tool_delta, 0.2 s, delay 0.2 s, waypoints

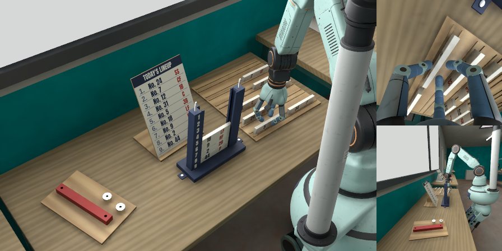R 318 996 1096, 0 100 -1, -61 1 79, 33, tips 0 -25 147, 21 12 147, -21 12 146. Base. Camera 1036, 2 69 72, 100 -3 0

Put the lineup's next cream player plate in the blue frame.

R500500513499499500501t500499500i500500500m500500500 B499500500
